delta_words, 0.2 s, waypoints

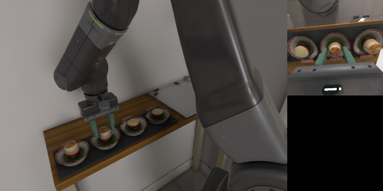R -155 385 454, 0 100 0, -84 0 -54, 47. Base. Camera 443, -3 49 87, 100 6 0

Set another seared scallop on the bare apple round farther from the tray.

R right 2 up 12 away 1 tipaway 0
